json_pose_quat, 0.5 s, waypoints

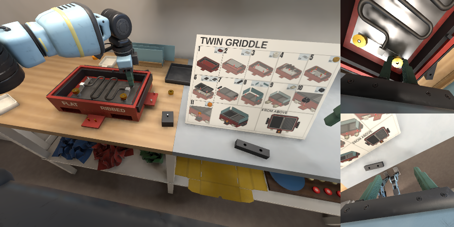R 426 -346 195, 1 0 -100, -25 -97 0, 80. L 640 259 78, 1 1 -100, 94 35 1, 25. Base. Head 10 50. Camera 198 13 433, 63 11 -77, 17 -98 0
{"right": {"position": [0.426, -0.346, 0.195], "rotation": [0.001, -0.992, 0.125, -0.003], "gripper": 0.080}, "left": {"position": [0.640, 0.259, 0.078], "rotation": [0.004, 0.571, 0.821, 0.006], "gripper": 0.025}, "base": [0.000, 0.000, 0.000], "head": [0.175, 0.876]}

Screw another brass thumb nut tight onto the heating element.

{"right": {"rotation": [0.000, -0.992, 0.130, -0.001]}, "left": {"rotation": [0.000, 0.915, 0.405, 0.007], "gripper": 0.019}}
